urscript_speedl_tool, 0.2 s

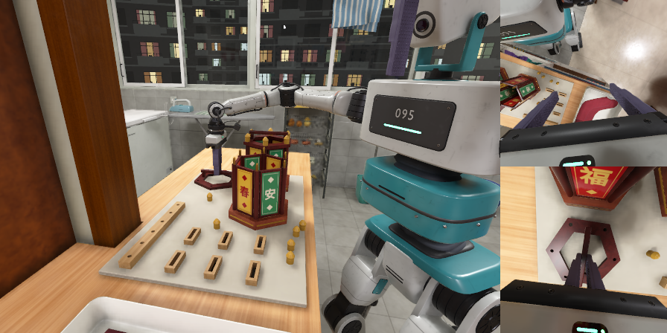R -134 388 1008, 0 100 0, -20 0 -98, 13. L 230 -13 323, 0 100 0, 30 0 -95, 128. Base. Camera 442, 0 34 94, 100 -1 0

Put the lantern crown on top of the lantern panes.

speedl(in_tool([0.001, 0.001, -0.025, 0.00, 0.00, 0.00]), a=5) # right
rq_move(252) # right
speedl(in_tool([0.000, 0.000, 0.000, 0.00, 0.00, 0.00]), a=5) # left
rq_move(0) # left
set_base([0.000, 0.000, 0.00])
